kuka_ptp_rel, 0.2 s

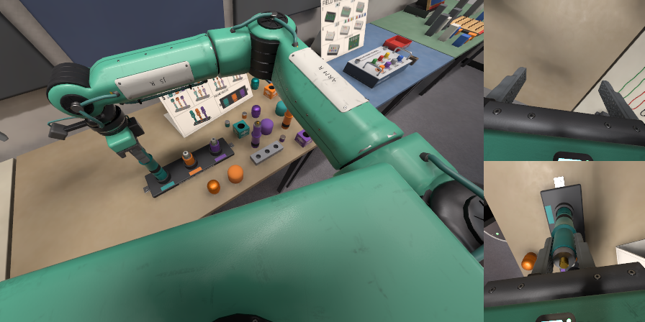R joints 96 -6 -91 91 -84 88 -10, 443 182 173, -1 -1 -100, 96 29 -1, 29. L joints 99 80 -75 113 -78 112 -107, 447 460 298, -1 0 -100, -60 80 1, 110. Torso joints 593. Base. Camera 117 -17 568, 48 -15 -86, -30 -95 0

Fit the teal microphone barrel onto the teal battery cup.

R: PTP_REL {A1 0.72, A2 0.06, A3 -0.67, A4 0.54, A5 0.19, A6 -0.73, A7 22.66}
R: GRIP(19.4)
